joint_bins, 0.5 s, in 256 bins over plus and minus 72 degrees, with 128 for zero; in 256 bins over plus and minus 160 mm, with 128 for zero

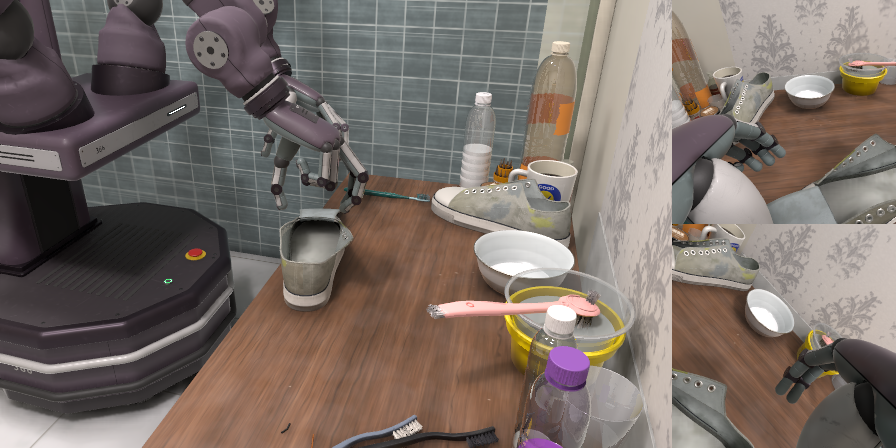R joints -14 32 -20 112 -7 0 -14, 628 -258 172, 2 -5 -100, 97 23 1, 75, tips 15 -3 140, 23 87 141, 7 87 140, -8 32 70, -22 32 63. L joints 8 40 34 125 50 -38 -28, 524 -23 154, 12 -49 -86, -97 -23 0, 114, tips 15 25 137, 21 -109 140, 4 -109 140, -13 -110 136, -28 -109 119. Torso joints 228. Camera 879 -965 521, -26 85 -46, 96 29 0

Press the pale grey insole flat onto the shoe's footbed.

127 120 126 133 127 131 126 169 128 128 128 128 128 128 128 128 128 128 128 128 128 128 128 128 127 128 128 128 128 128 255 128 128 128 128 128 128 128 128 128 128 128 128 128 128 128 128
